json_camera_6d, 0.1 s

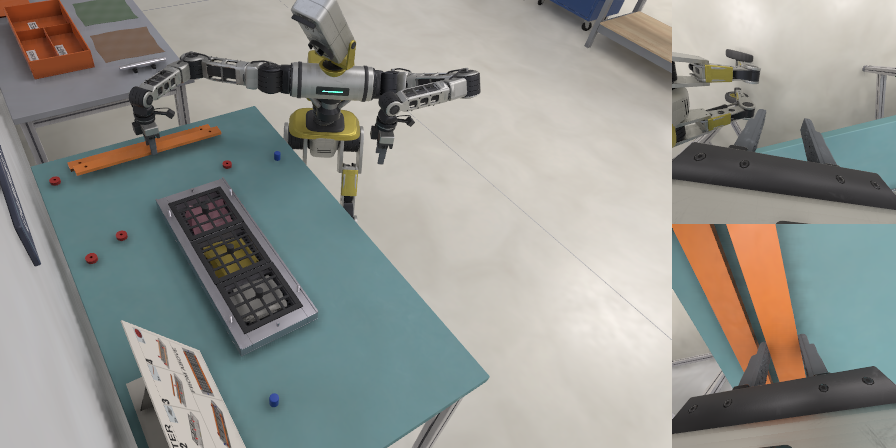R -658 -273 1847, -10 68 73, 54 65 -53, 40. L 152 -237 1786, -10 68 73, 5 73 -68, 50. Base. Camera 1267, 9 -68 -73
{"right": {"position": [-0.658, -0.273, 1.847], "rotation": [0.836, -0.343, 0.429, 0.540, 0.651, -0.533], "gripper": 0.040}, "left": {"position": [0.152, -0.237, 1.786], "rotation": [0.994, 0.027, 0.105, 0.052, 0.732, -0.679], "gripper": 0.050}, "base": [0.000, 0.000, 0.000]}

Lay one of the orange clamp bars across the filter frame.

{"right": {"position": [-0.657, -0.278, 1.841], "rotation": [0.836, -0.342, 0.430, 0.540, 0.651, -0.533], "gripper": 0.020}, "left": {"position": [0.152, -0.237, 1.786], "rotation": [0.994, 0.027, 0.105, 0.052, 0.732, -0.679], "gripper": 0.050}, "base": [0.000, 0.000, 0.000]}
